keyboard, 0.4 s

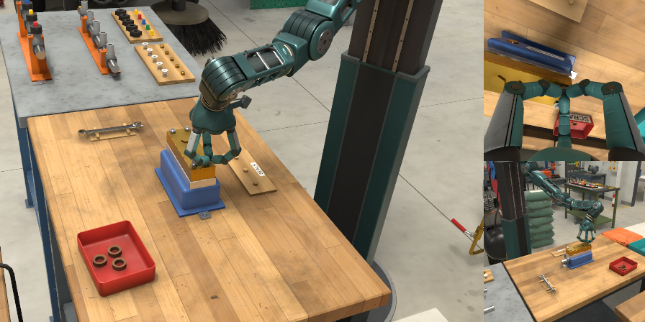R -9 685 1020, 0 100 0, 22 0 -97, 8, tips 0 -13 135, 11 6 135, -10 6 136. Base. Camera 807, 5 55 83, 100 -9 0

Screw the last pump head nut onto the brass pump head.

> i1 q23 z5 thumb 0 -6 2 index 6 4 3 middle -6 4 3
